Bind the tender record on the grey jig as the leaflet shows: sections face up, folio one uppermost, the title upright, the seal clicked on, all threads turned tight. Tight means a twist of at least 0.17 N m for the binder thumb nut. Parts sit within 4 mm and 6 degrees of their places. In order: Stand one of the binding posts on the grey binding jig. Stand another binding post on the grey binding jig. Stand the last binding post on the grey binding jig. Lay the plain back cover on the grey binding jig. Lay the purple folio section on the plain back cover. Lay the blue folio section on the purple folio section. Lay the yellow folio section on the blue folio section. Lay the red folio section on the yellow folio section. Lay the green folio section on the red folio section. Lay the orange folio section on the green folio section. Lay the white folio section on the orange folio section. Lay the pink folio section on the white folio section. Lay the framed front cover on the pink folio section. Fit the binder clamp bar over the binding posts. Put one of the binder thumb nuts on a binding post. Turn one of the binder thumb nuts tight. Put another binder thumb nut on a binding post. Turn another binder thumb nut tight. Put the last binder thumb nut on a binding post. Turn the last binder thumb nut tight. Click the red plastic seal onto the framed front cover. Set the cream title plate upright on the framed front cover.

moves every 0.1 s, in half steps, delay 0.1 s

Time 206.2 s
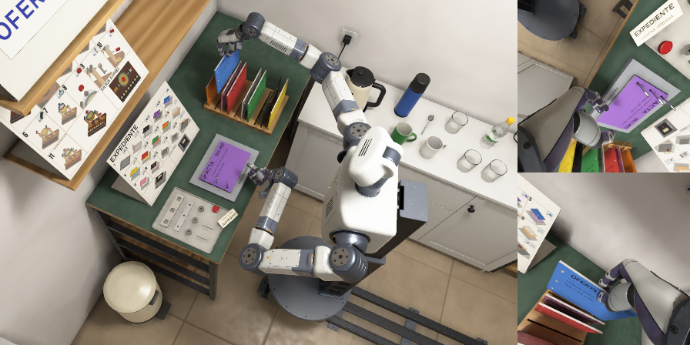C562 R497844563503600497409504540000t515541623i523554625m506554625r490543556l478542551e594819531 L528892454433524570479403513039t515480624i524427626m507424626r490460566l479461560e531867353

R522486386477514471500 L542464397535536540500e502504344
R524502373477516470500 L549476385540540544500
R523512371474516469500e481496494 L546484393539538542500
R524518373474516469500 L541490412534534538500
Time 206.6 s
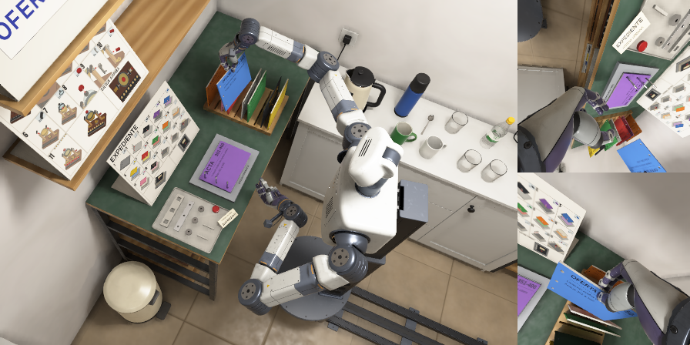C562 R504841534525594478418532547000t515541623i523554625m506554625r490543556l478542551e590817530 L539882430455481587512402485038t515480624i524427626m507426625r490460566l479461560e533866313

R524524373473516467500 L530496443526528531500
R525530375473514467500 L517498477515518519500
R523536376474514469500 L504496503508510510500
R523540378476514468500t506539476 L496496514
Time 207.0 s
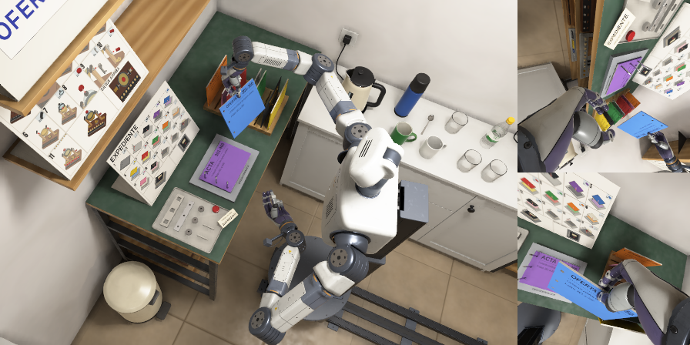C562 R510845510539583461432555548000t515541623i523554625m506554625r490543556l478542551e586819529 L544880423472464589523407470038t515480624i524427626m507426625r490460566l479461560e540864299

R524540377476516468500e476508490 L495496512
R527540374474516469500e479506491
R527540374474516469500
R526542372474516469500
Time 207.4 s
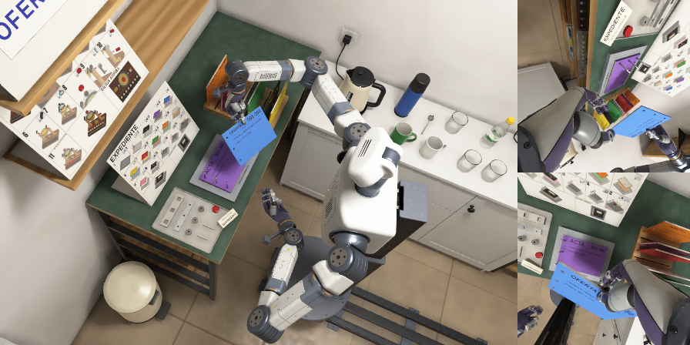C562 R517854479552562441455579542000t515541623i523554625m506554625r490543556l478542551e579823526 L543879425473463589524408469038t515480624i524427626m507426625r490460566l479461560e538865300

R525542386476514472500
R520542407480512477500
R514536438486508483500
R508526468491504491500
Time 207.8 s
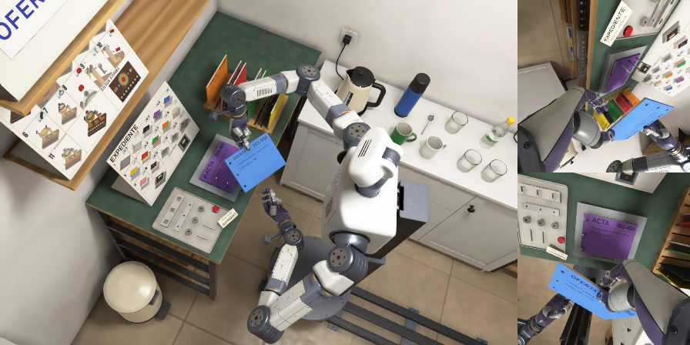C562 R521861459555544429472590534000t515541623i523554625m506554625r490543556l478542551e575830522 L543880425473463589524408469038t515480624i524427626m507426625r490460566l479461560e539865300

R503514489496502497500
R501506497
hold
hold
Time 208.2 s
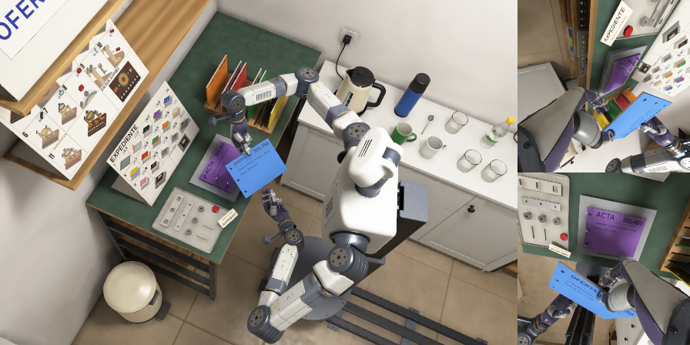C562 R521863457555542428474591533000t515541623i523554625m506554625r490543556l478542551e575831522 L543880425473463589524408469038t515480624i524427626m507426625r490460566l479461560e539865300

hold
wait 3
L499498507t500496500i500506500m500505500
L496498514
L492494523501500497500t500496500i500506500m500505500
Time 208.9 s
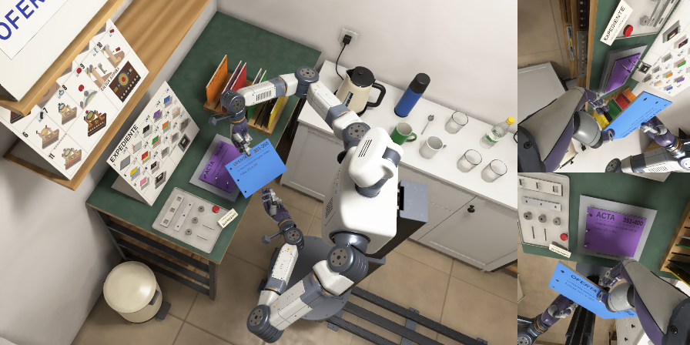C562 R521863457555542428474591533000t515541623i523554625m506554625r490543556l478542551e575831522 L543879426473463589524408469031t515477624i524431626m507430625r490460566l479461560e538865301

L491492530t500496500i500506500m500505500
L491490530t500496500i500506500m500505500
L492490527t500496500i500506500m500505500
L494492519t500496500i500506500m500505500
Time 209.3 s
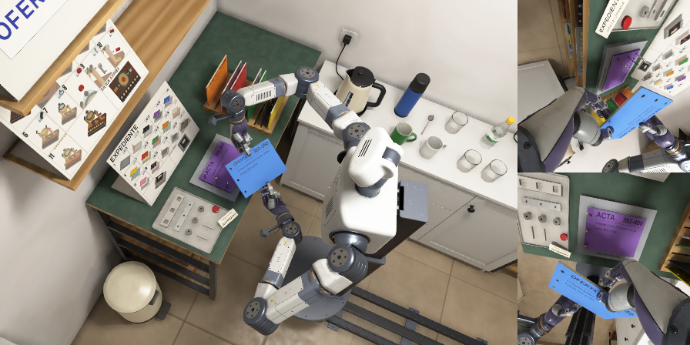C562 R521863457555542428474591533000t515541623i523554625m506554625r490543556l478542551e575831522 L541878432472463589523408469022t515473624i524438626m507435625r490460566l479461560e535865306

Rt505539477 L497494511t500495500i500506500m500505500
Lt500495500i500506500m500505500
L498500501502500499500t500495500i500507500m500505500
Lt500495500m500505500
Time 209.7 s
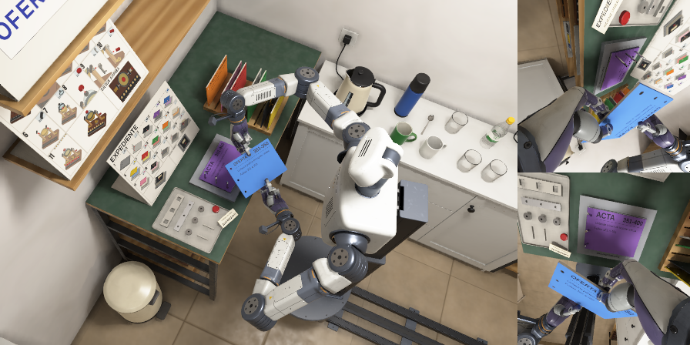C562 R521863457555542428474591533000t514541624i523554625m506554625r490543556l478542551e575831522 L540877434472463589522408469008t515467624i524446626m507442625r490460566l479461560e534865309

L500500500t500495500i500504499m500505500
Lt500499500m500506500
Lt501484494i497511496m499507496r500500499l500500499
Lt504468485i494519492m498512492r500500497l501500497
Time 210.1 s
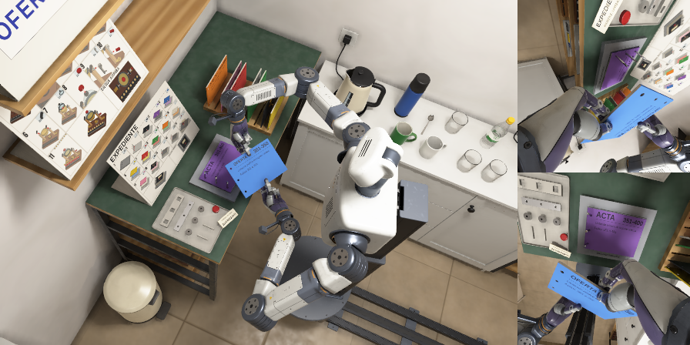C562 R521863457555542428474591533000t514541624i523554625m506554625r490543556l478542551e575831522 L540877434472463589522408468002t515465625i524448626m507448626r490460566l479461560e534865309

Lt506457474i492524487m498517487
Lt506459475i492524487r500500497l501499497
Lt507458475i491524487m500518489r500500497l501499497
R500500500t504531484i497484492m498484490 Li491525487m499518489
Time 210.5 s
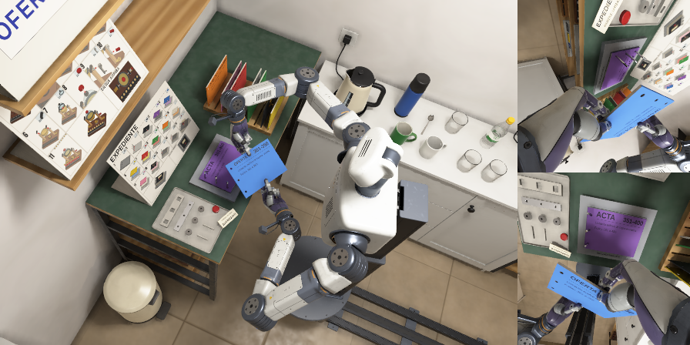C562 R522863457555542428474591533000t514540624i522554625m506554625r490543556l478542551e575831522 L540877434472463589522408468000t515462624i524449626m505448624r490460562l479460555e534865309

Rt501511496i499494498m499494497 Lr500500497l500500498
Rt500499500i501501500m499501500
Rt500497500i503503500m500503500 Lr500499497l500500498
Rt500497500i501504500m500504500
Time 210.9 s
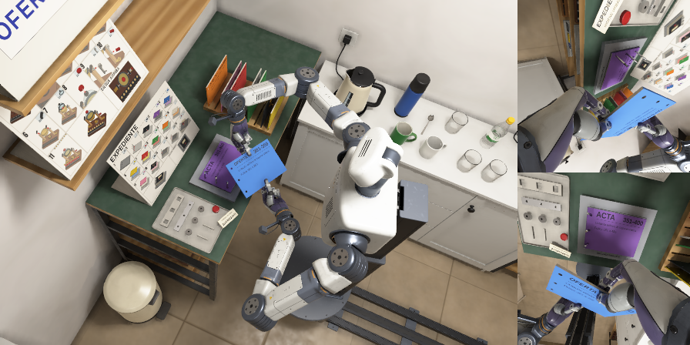C562 R521863457555542428474591533004t514537624i522555625m506556625r490543556l478542551e575831522 L540877434472463589522408468000t515462624i525450626m506448624r490460559l479460553e534865309

hold
Ri500503500r500499501l500500501 Lr499499499l500499499
Rt501499500i501502500r500498504l500498504
Rt501499500i501501500l500499503
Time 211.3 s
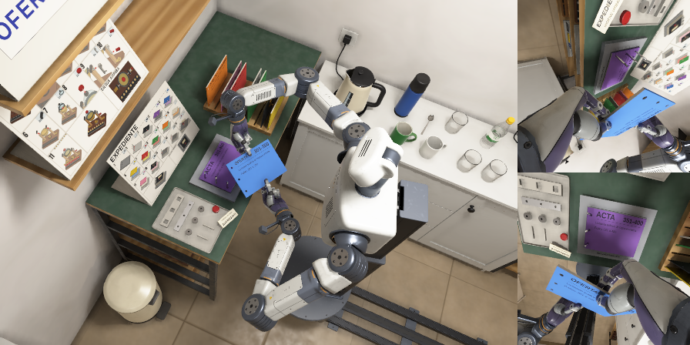C562 R521863457555542428474591533008t514536624i522559625m506559625r490543556l478542551e575831522 L540877434472463589522408468000t515462624i525450626m506448624r490458557l479460552e534865309

R497498504r500499506l501498505 Lr500499499l500499499
R495496507l500500503
R487490518t500499500r500500504l500500503
R486484533501498502500l501500502
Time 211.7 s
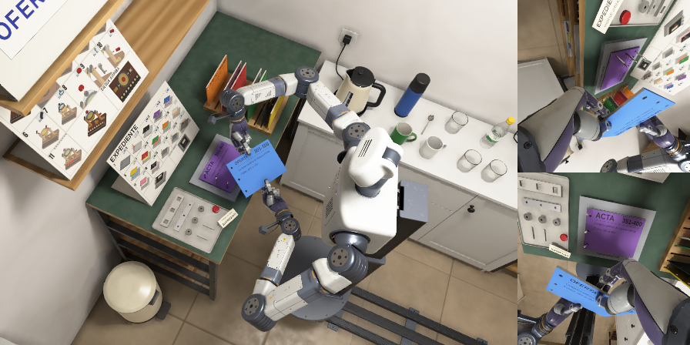C562 R520862459555542428474591533010t515535624i523559625m506559625r490541563l478540557e575830522 L540877434472463589522408468000t515462624i525450626m506448624r490458556l478458551e534865309

R497482554508494510500r500500502l501500501
R514482572514492517500l501500501 L499500503
R536484592522486527500 L496502509496496497500
R554490607526482536500r500499501l500499501 L488506520493490492500
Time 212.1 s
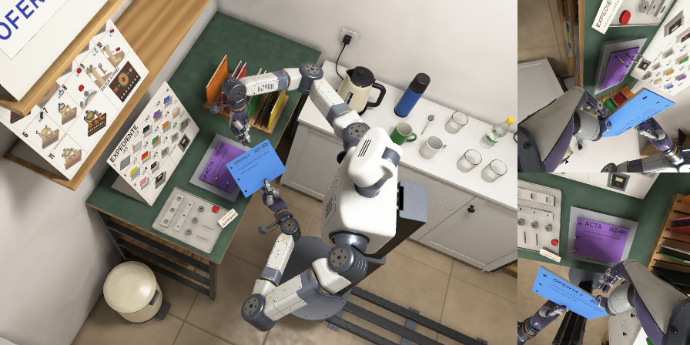C562 R521859472554552434464585538010t515534624i523559625m506559625r490541565l479540558e579828525 L540877434472463589522408469000t515462624i525450626m506448624r490458556l478458551e534865309

R565496615530480538500e625460541 L473514538490482485500
R569502617531480540500 L460520556485474481500
R568508616531480540500 L449524569480468477500
R566514612530480538500 L447528574478466473500
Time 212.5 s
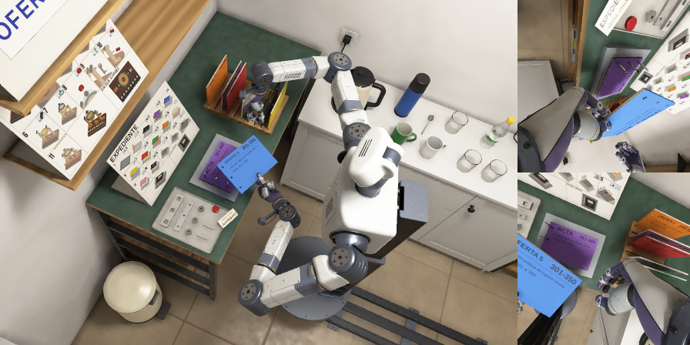C562 R536860501541582459433557547010t515534624i523559625m506559625r490540566l478539559e612817534 L531882445452479585513402483000t515462624i525450626m506448624r490458556l478458551e530867327

R567518614531480540500 L444528576479464470500
R568522611530482538500 L448528572480466472500
R568526611530482538500e640440456 L456526558482472476500i491525486m498517489r500499500
R565532606530482538500e620452448 L468526542486480483500
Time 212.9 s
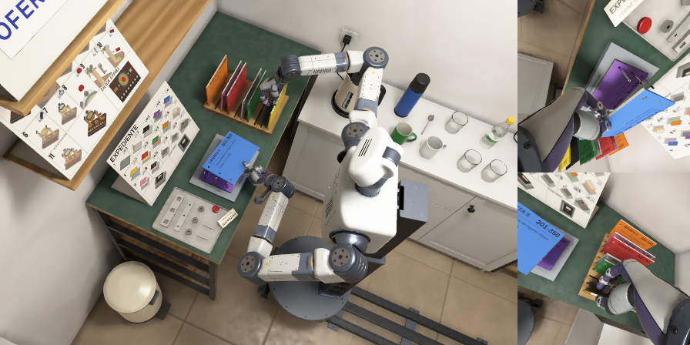C562 R548865523522596481416528546010t515534624i523559625m506559625r490540566l478539559e637807531 L519888459432500573497400497000t515462624i525450626m506448624r490458556l478458551e530867346

R555538588524484532500e587466455 L481522524492488490500
R542540568518488524500e553482469 L491514509498494496500
R522532540510494515500e524490485 L498508501
R510524518506498506500e509498495
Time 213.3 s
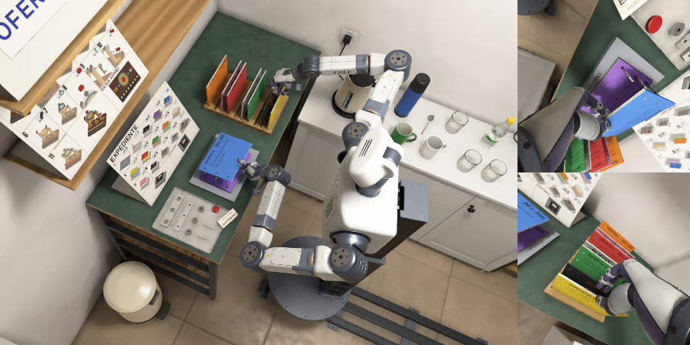C562 R557873542502600498408502538010t515534624i523559625m506559625r490540566l478539559e656800522 L516892463426508567490400501000t515462624i524450626m507448624r490457556l478458551e532867356

hold
R500504500
L500500500
hold
hold
